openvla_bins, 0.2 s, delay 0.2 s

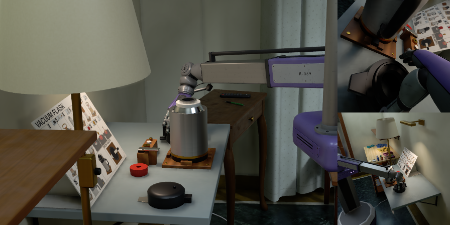R 57 63 2052, 6 95 30, -50 29 -82, 93, tips 15 -30 110, 21 123 106, 4 124 110, -12 125 107, -30 118 84. Base. Camera 694, -4 -96 -28

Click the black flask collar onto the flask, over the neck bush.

128 128 127 128 128 128 255 128 128 128 128 128 128 128 128 128 128 128 128 128 128 128 128 128 128
